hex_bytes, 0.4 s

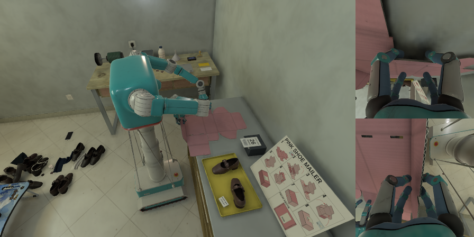R -30 953 1010, 20 98 3, -76 13 63, 23, tips 0 -18 124, 18 0 124, 0 18 124, -18 0 124. L 175 993 1205, 18 82 -55, 49 40 77, 60, tips 0 37 123, 37 0 123, 0 -37 123, -37 0 123. Base. Camera 1842, -4 67 74, 100 6 0

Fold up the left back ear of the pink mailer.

7F97F67988008008005EC8006767FC9928007FB8009937FA6748007FA800800800800800800862800800800800800800800800800800800800800800800
